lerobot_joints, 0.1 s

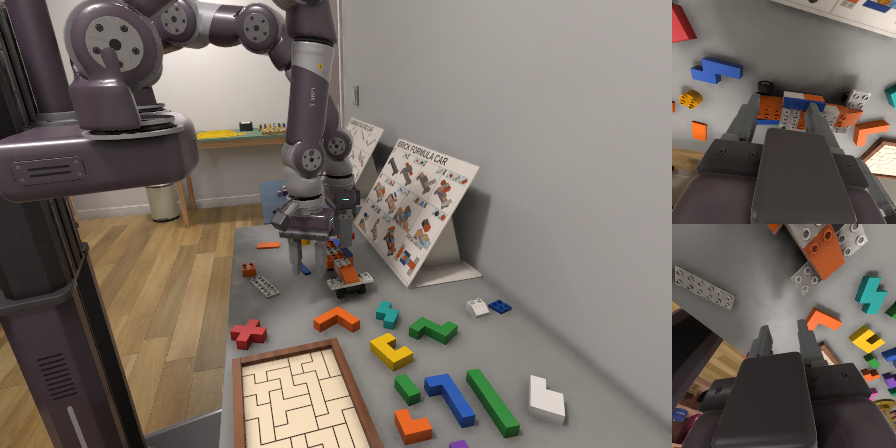R joints -1 40 45 104 -2 -9 -48, 312 -183 95, -1 1 -100, 78 -62 -1, 38. L joints -31 64 21 69 0 25 22, 447 -48 86, 0 0 -100, -16 -99 0, 66. Torso joints 849. Base. Camera 91 -806 447, 38 85 -37, 91 -42 -3
{"right_j1.pos": -1.4, "right_j2.pos": 40.0, "right_j3.pos": 45.3, "right_j4.pos": 104.2, "right_j5.pos": -1.9, "right_j6.pos": -8.9, "right_j7.pos": -48.3, "right_grip.pos": 41, "left_j1.pos": -31.4, "left_j2.pos": 64.0, "left_j3.pos": 21.2, "left_j4.pos": 69.4, "left_j5.pos": 0.4, "left_j6.pos": 25.2, "left_j7.pos": 21.8, "left_grip.pos": 70, "t1.pos": 848.9, "forward.pos": 0.0, "left.pos": 0.0, "turn_left.pos": 0.0}

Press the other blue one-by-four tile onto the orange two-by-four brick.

{"right_j1.pos": -4.2, "right_j2.pos": 40.7, "right_j3.pos": 44.7, "right_j4.pos": 103.7, "right_j5.pos": -1.4, "right_j6.pos": -8.6, "right_j7.pos": -40.7, "right_grip.pos": 41, "left_j1.pos": -26.0, "left_j2.pos": 59.3, "left_j3.pos": 25.7, "left_j4.pos": 76.1, "left_j5.pos": 0.5, "left_j6.pos": 18.9, "left_j7.pos": 12.3, "left_grip.pos": 53, "t1.pos": 848.8, "forward.pos": 0.0, "left.pos": -0.2, "turn_left.pos": 0.0}
